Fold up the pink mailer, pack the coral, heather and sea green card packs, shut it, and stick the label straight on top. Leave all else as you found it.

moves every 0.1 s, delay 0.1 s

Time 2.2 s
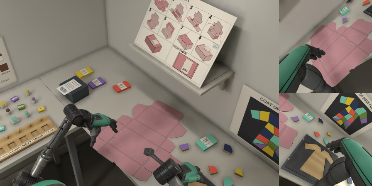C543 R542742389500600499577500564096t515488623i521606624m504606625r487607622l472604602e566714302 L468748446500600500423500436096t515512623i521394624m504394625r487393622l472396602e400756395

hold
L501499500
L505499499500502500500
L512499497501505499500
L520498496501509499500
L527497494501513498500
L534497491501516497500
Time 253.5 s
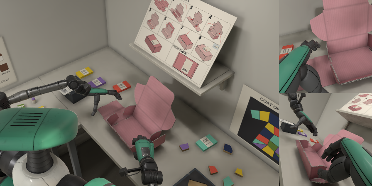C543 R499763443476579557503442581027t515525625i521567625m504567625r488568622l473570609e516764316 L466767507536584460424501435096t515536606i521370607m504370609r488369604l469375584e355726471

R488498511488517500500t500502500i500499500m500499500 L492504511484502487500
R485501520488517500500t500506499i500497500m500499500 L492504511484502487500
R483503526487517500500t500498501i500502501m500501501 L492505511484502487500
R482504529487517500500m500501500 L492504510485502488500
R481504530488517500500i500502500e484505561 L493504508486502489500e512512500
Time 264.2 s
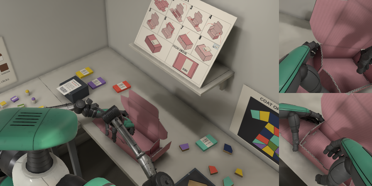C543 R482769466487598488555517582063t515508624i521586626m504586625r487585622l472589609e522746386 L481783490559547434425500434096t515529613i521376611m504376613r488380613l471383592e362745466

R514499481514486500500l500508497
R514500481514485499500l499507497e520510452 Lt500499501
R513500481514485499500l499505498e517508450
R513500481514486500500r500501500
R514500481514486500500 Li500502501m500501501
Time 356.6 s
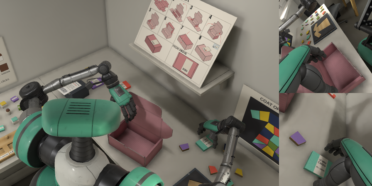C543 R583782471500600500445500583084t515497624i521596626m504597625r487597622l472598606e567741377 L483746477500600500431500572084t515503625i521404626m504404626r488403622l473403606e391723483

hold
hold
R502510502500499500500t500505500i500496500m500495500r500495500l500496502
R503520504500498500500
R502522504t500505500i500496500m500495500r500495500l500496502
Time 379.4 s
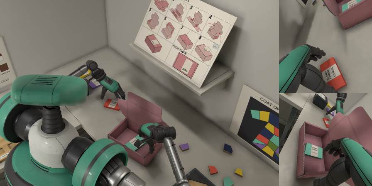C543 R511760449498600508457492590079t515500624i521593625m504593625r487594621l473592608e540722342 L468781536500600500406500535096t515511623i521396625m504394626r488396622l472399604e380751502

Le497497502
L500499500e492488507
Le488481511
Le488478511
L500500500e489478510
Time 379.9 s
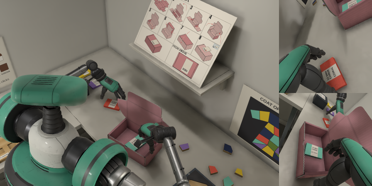C543 R512760449498600508457492590079t515500624i521593625m504593625r487594621l473592608e540722342 L468781536500600500406500535096t515512623i521394624m504394626r488393622l472399604e377747504

Le491477510
Le492479508
L500499500
hold
hold
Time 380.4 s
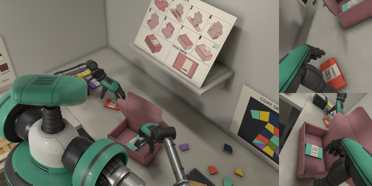C543 R511760449498600508457492590079t515500624i521593625m504593625r487594621l473592608e540722342 L468781536500600500406500535096t515512623i521394624m504394626r488393622l472399604e373737508

L500511501
L500522501
L500526501
L500519500
L500510500
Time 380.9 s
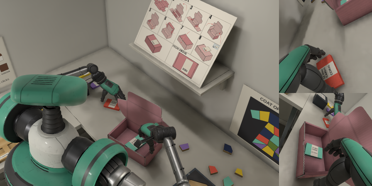C543 R511760449498600508457492590079t515500624i521593625m504593625r487594621l473592608e540722342 L468789536500600500406500535096t515512623i521394624m504394626r488393622l472399604e374740507

hold
hold
hold
Lt500494501i500503501m500503500r500503500l500504502
Lt500491501i500505501m500505500r500505500l500505503
Ll500505503
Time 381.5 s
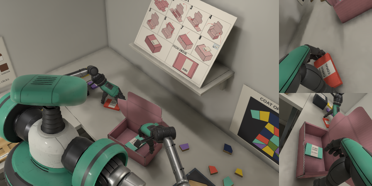C543 R511760449498600508457492590079t515500624i521593625m504593625r487594621l473592608e540722342 L468790536501600500406501535096t515510624i521395624m504394625r488394622l473400605e374740507

Lt500494500i500506500m500505500r500504499l500504502
Lt500494500i500505500m500506500r500504500l500504502
Lt500499500i500500501r500504500l500505502
L499501500i500499501m500506501r500505500l500505501
Lm500506500r499500500l500505501
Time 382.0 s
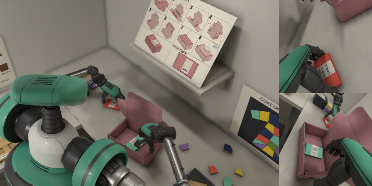C543 R511760449498600508457492590079t515500624i521593625m504593625r487594621l473592608e540722342 L468790536500600500406501535088t515502624i521399625m504399625r488400622l473409609e374740507

Li500499500m500506501r500499500l500504500
Li500497499m500506501l500505500
Lt500496501m500501501l500502500
Lt500488502i500503501m500504501r500501500l499488497
Lt500479501i500508502m500507500r500502500
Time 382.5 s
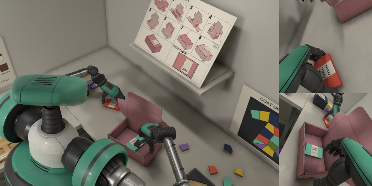C543 R511760449498600508457492590079t515500624i521593625m504593625r487594621l473592608e540722342 L468790536501600500406501535090t515504624i521397625m504401625r488400622l473417609e374740507

Lt500473500i500512503m500510500r500504501
Lt500475500m500511500
Lr500504501
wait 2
R508500493501504501500e487524490 L499494497
R517500486502508501500e474542481 L498486495
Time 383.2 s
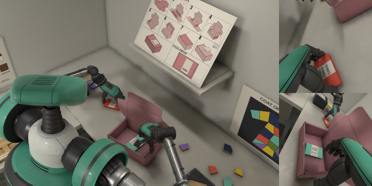C543 R511760449498600508457492590079t515500624i521593625m504593625r487594621l473592608e540722342 L468790536500600500406501535085t515500625i521399626m504402625r487401622l472404606e374740507

R523501480502512501500 L498479494
R526500477503513501500 L496476487
R531501471503516501500 L492474473500501500500
R535501468503518501500 L488473460500502500500e472487497
R535501467503519501500 L485473452500502500500
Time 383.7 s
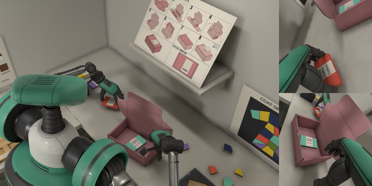C543 R523760439497599514476486596079t515500624i521593625m504593625r487594621l473592608e522743332 L466780530500600500406500535085t515500625i521399626m504402625r487401622l472404606e369737507

R528501474502515501500 L484474449500502500500
R516500486 L484475449
L490478450499502500500
L501482453499503500500
L515488456499504501500
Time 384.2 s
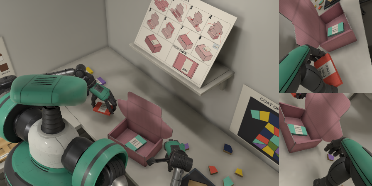C543 R534761429499598517495483598079t515500624i521593625m504593625r487594621l473592608e508750327 L459768505501600501407500538085t515500625i521399626m504402625r487401622l472404606e355731504

L531494460499505501500
L543499463499506500500e548517512
L548502464499506500500e555516510
R500500500 L548502465500506500500e556513507
L548502465500506499500t499476500i499510502m501510500
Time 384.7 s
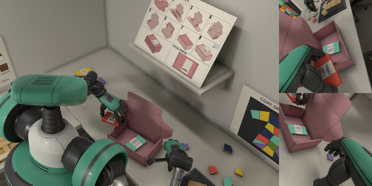C543 R534761430499599517495483598079t515500624i521593625m504593625r487594621l473592608e509750327 L474765485499600500411500546085t515500625i521399626m504402625r487401622l472404606e373736508

L545505467500506499500
L541513472500505499500
L533522480
L523532488
L513535495
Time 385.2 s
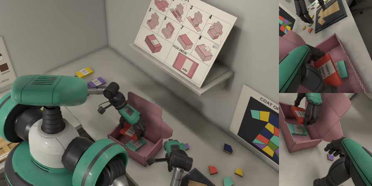C543 R534761429499599517495483598079t515500624i521593625m504593625r487594621l473592608e509751327 L495770470499600500415499553085t515500625i521400626m504402625r487401622l472404606e398742507

L505534499
L501526501
L500518500
L500509500500500500500
L500503500
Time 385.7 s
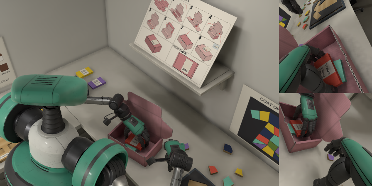C543 R534761430499599517495483598079t515500624i521593625m504593625r487594621l473592608e508751327 L499785469500600500415500553085t515500625i521400626m504402625r487401622l472404606e399748503

hold
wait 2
Lt498476500i500509502m501511500
hold
R501500501
hold
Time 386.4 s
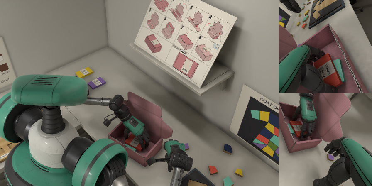C543 R534761429499599517495483598079t515500624i521593625m504593625r487594621l473592608e508751327 L499785469500600500415500553085t515500625i521400626m504402625r487401622l472404606e399748503

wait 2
Lt499481500i500507502m500509500r501503500
Lt500493501i500503501m500503501r500501500
Lt500501500i499500500m500499500r500499500
Lt500501500i500499500m500499500l500499500
Lt500501501i500498500m500498500r500498500l500498499
Lt500501500i500498499m500498500r500497500l500497499
Lt500505500i500498499m500495500r500495500l500496498
